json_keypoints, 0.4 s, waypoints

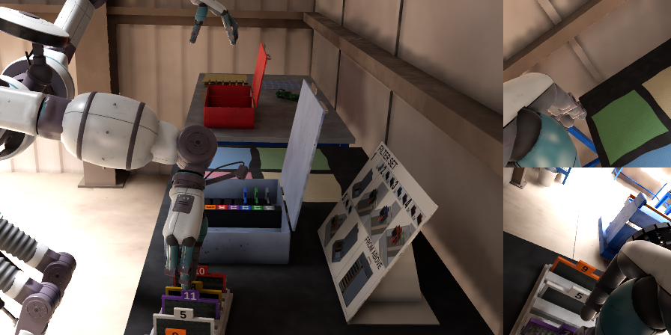R 671 -786 965, 0 -4 -100, -25 -97 3, 2, tips 22 42 153, 24 74 155, 9 54 93. L 686 307 1282, 0 0 -100, -100 0 0, 119, tips 21 13 152, 30 -130 154, 6 -130 154. Base. Camera 745 -1747 1535, 4 94 -34, 100 -3 3
{"right": {"points": [671.2, -781.2, 1085.4, 674.2, -775.1, 965.1, 668.7, -795.9, 965.8], "thumb": [21.9, 42.3, 153.1], "index": [24.1, 74.0, 155.1], "middle": [8.9, 54.5, 92.8]}, "left": {"points": [685.8, 306.7, 1401.7, 616.4, 306.6, 1281.6, 755.4, 306.7, 1281.7], "thumb": [21.4, 13.5, 151.9], "index": [29.9, -129.6, 153.6], "middle": [5.8, -130.1, 154.5]}, "base": [0.0, 0.0, 0.000]}

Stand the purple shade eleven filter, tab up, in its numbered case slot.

{"right": {"points": [673.9, -782.0, 1059.2, 677.0, -775.4, 938.9, 671.2, -797.2, 939.6], "thumb": [21.7, 42.1, 153.1], "middle": [8.9, 54.6, 92.2]}, "left": {"points": [686.0, 306.8, 1401.7, 616.6, 306.6, 1281.6, 755.6, 306.7, 1281.7]}, "base": [-0.1, 0.0, 0.000]}
